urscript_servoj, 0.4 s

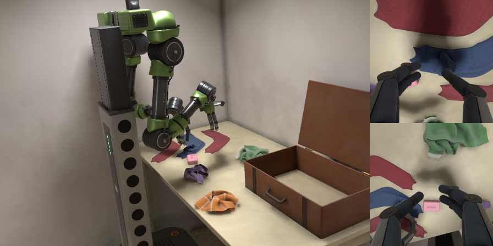R joints -15 -21 142 31 -88 127, 347 -97 191, 17 1 -98, -30 -95 -6, 30, tips 0 -24 145, 12 23 146, -12 23 146. L joints -59 -24 127 -42 -105 -92, 253 73 83, 1 0 -100, 77 63 1, 40, tips 0 29 145, 12 -28 147, -12 -28 146. Torso joints 662. Base. Camera -497 -1692 815, 38 87 -31, 90 -42 -9
servoj([-0.2588, -0.3621, 2.4836, 0.5409, -1.5437, 2.2235]) # right
rq_move(194) # right
set_thumb([0.000, -0.024, 0.145]) # right
set_index([0.012, 0.023, 0.146]) # right
set_middle([-0.012, 0.023, 0.146]) # right
servoj([-1.0312, -0.4145, 2.2115, -0.7257, -1.8350, -1.6078]) # left
rq_move(174) # left
set_thumb([0.000, 0.029, 0.145]) # left
set_index([0.012, -0.028, 0.147]) # left
set_middle([-0.012, -0.028, 0.146]) # left
set_torso([0.662])
set_base([0.000, 0.000, 0.0000])

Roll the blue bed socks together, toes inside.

set_thumb([0.000, -0.025, 0.146]) # right
servoj([-1.0730, -0.4161, 2.1696, -0.7162, -1.8277, -1.5498]) # left
rq_move(185) # left
set_thumb([0.000, 0.025, 0.145]) # left
set_index([0.012, -0.024, 0.146]) # left
set_middle([-0.012, -0.025, 0.146]) # left
set_base([0.000, 0.000, 0.0003])
